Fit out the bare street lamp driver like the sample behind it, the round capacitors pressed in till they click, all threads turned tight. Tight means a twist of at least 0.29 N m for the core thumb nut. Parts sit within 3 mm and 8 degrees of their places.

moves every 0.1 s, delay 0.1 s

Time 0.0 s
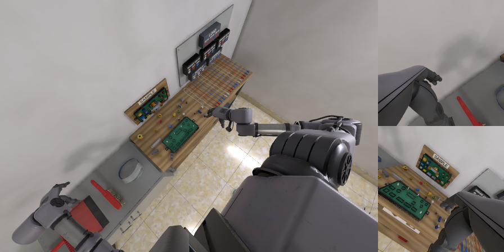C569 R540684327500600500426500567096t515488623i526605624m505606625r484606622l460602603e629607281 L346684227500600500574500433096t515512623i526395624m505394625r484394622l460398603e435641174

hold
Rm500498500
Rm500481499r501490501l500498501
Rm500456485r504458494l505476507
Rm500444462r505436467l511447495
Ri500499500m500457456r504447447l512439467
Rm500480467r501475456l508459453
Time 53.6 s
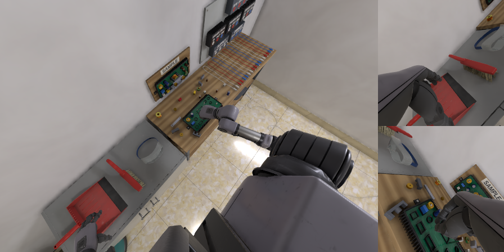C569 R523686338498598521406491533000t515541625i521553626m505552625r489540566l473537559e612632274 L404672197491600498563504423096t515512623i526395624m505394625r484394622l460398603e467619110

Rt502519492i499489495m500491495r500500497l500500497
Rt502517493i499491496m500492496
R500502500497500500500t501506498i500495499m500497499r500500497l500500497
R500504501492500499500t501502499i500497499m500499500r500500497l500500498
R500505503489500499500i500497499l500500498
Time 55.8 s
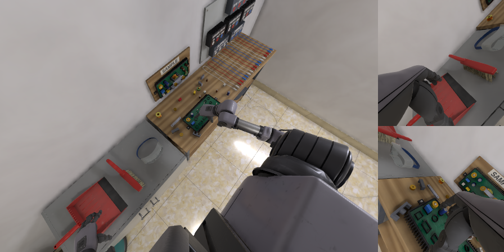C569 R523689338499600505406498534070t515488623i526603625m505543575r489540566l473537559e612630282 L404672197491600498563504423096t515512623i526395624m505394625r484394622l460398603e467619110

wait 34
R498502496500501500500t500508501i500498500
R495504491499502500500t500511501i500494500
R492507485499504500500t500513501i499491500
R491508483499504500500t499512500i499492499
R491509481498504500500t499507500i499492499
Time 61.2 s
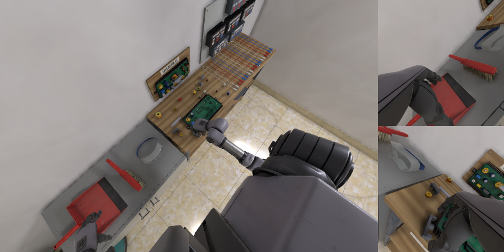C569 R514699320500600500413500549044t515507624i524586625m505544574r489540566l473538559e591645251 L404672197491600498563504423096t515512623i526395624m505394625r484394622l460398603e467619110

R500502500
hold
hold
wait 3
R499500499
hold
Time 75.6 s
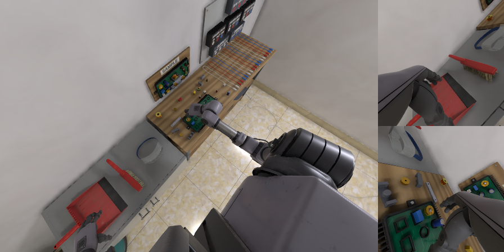C569 R508695347505597523402500522096t515488623i526605624m505603626r489540566l473538560e585646274 L404672197491600498563504423096t515512623i526395624m505394625r484394622l460398603e467619110

R501498508499503500500t500505501i499491501m500492499
R503494517498506501500t500508501i499489501m500489500
R505491527498509501500t500510501i499489500m500489500
R506489533497512501500t500511500i499490500m500489500
R506489536497513501500t500511500i499489500m500489500
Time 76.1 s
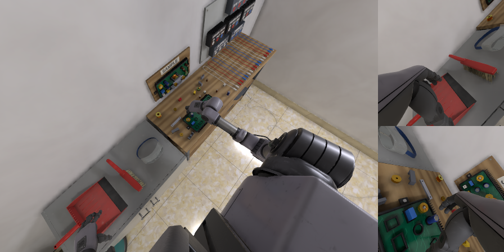C569 R509693353506598520404500530084t515495624i525594625m505595625r489540566l473538560e586645280 L404672197491600499563504423096t515512623i526395624m505394625r484394622l460398603e467619110

R506489537497513502500t500511500i499489500m500489500
R506492536497513502500t500511500i499489500m500489500
R506495538497513502500t500511500i500495500m500495500
R506498538497513502500t500510500i500495500m500495500
R507500537497513502500t500504500m500497500
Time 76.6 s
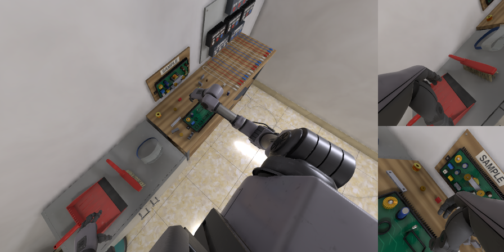C569 R512689372507599512414500551051t515512624i523578625m505578625r489540566l473538560e584641294 L404672197491600499563504423096t515512623i526395624m505394625r484394622l460398603e467619110

R507500537498513502500t500503500
R506500537498513502500t500502500i500498500
R506503537498513502500t500499500i500499500
R507507537498513502500t500501500
R507511535498513502500
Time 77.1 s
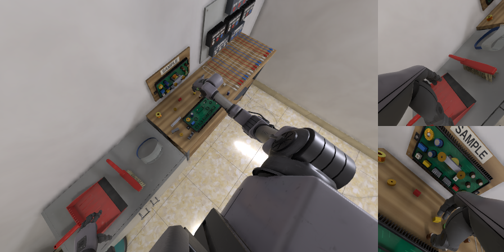C569 R515689391505600505429500570042t515518624i523575625m505576625r489540566l473538560e576637305 L404672197491600499563504423096t515512623i526395624m505394625r484394622l460398603e467619110

R507514535498513502500
R506515534499513503500
R505516532499513503500
R503515522499509502500
R500513513500506501500
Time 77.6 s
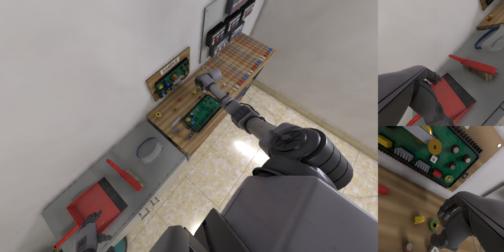C569 R519696409501600500447500585042t515518624i523575625m505576625r489540566l473538560e561632315 L404672197491600499563504423096t515512623i526395624m505394625r484394622l460398603e467619110

R500509505
hold
hold
hold
R498509499t500503500i500497500m500497500
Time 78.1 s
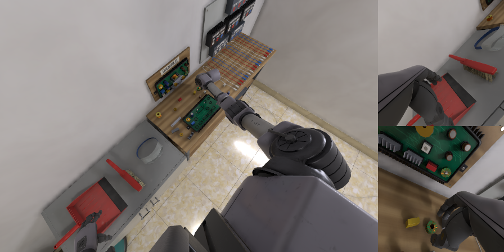C569 R519700413500600500452500588042t515518624i523575625m505576625r489540566l473538560e555629318 L404672197491600498563504423096t515512623i526395624m505394625r484394622l460398603e467619110

R497517498t500504500i500495500m500496500
R496518498t500504500m500496500
R497512499t500504500i500495500m500496500
R499506500t500504500i500495500m500496500
Rt500504500i500495500m500496500
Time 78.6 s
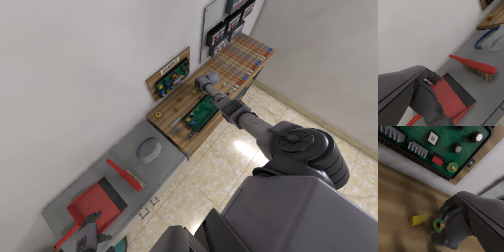C569 R517706412499600500452500587033t515522624i523570625m505571625r489540566l473538560e550628319 L404672197491600498563504423096t515512623i526395624m505394625r484394622l460398603e467619110

R500501500t500504500i500495500m500496500
Rt500499500i500499500m500496500
Rm500496500
Ri500501500m500495500
Rt500505499i500497499m500499499
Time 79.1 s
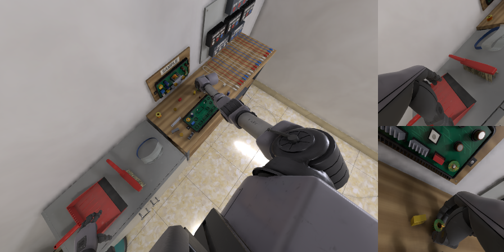C569 R517706412500600500452500587027t515524624i522566626m505565625r489540566l473538560e549627319 L404672197491600499563504423096t515512623i526395624m505394625r484394622l460398603e467619110

R500499500t501513498i499494499m500498499r500500498l500500498
R502495499500499500500r500500497
R507490497500496500500t501511498i500494499m500496499l500500497
R518486486500487500500t501512497i499492498m500494498r500500497
R529482474500477500500t501514496i499491497m500493497r500500497l500500498
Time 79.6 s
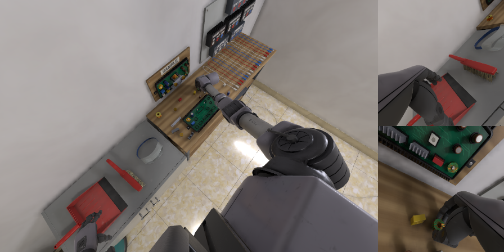C569 R518705412500600500450500586024t515526624i522566626m505565625r489540563l473538558e553629318 L404672197491600498563504423096t515512623i526395624m505394625r484394622l460398603e467619110

R536483465500469500500t501516496i499490497m500492497l500500498
R537484461500465501500t502518495i499489497r500500497l500500498
R538489458499463501500t502520494i499489497m500491497l500500498
R538495457499464501500r500501497l500501498
R537498456499465501500l500501498
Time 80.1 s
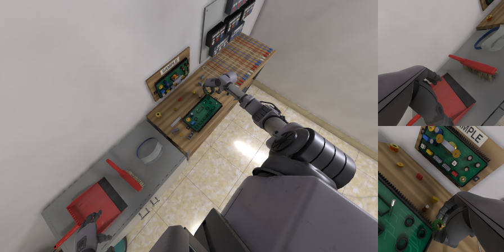C569 R536697395500600501413500549023t515527624i522565626m505564625r489540559l473538554e589627313 L404672197491600499563504423096t515512623i526395624m505394625r484394622l460398603e467619110

R534500459499467501500i499488496m500491496r500501498l500501498
R523503471499477501500
R513505483499486501500
R505505493r500502499l500501499
R501502498499498500500t501514497i499492498m500495498
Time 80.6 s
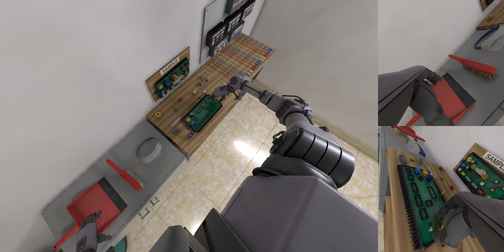C569 R550698377499600501400499503023t515527624i522565625m505564625r488541557l473539552e606615313 L404672197491600499563504423096t515512623i526395624m505394625r484394622l460398603e467619110

R500500500
hold
Rt502514496
hold
R500501500
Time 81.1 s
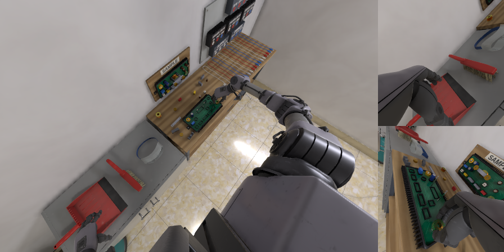C569 R550698377499600500400499502024t514526624i522565626m505564625r488543556l472540551e605616313 L404672197491600498563504423096t515512623i526395624m505394625r484394622l460398603e467619110

R499503500501500501500
R499505500502500501500
R500506500
R500507499
R500508500
